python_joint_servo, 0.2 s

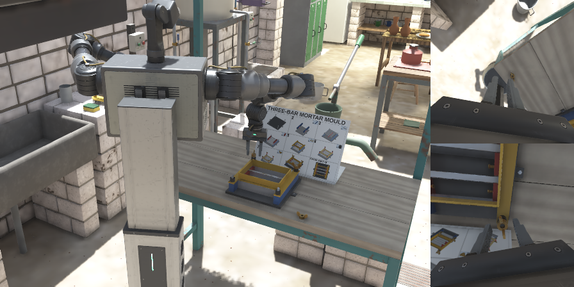R joints 74 55 -103 110 -68 -17 148, 416 -367 957, 0 0 -100, 8 100 0, 46. L joints 99 28 -115 129 -69 -6 26, 399 199 1074, 0 0 -100, 31 -95 0, 20. Torso joints 917. Base. Camera -1524 -359 1933, 90 8 -43, 10 -100 1
right.servo_j([1.299, 0.956, -1.802, 1.926, -1.190, -0.301, 2.585])
right.gripper.move(0.046)
left.servo_j([1.733, 0.496, -2.004, 2.252, -1.205, -0.108, 0.450])
left.gripper.move(0.020)
torso.move(0.917)
base.move(0.000, 0.000, 0.000)

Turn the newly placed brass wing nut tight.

right.servo_j([1.329, 0.955, -1.797, 1.876, -1.201, -0.257, 2.412])
left.servo_j([1.733, 0.495, -2.004, 2.249, -1.204, -0.107, 0.448])
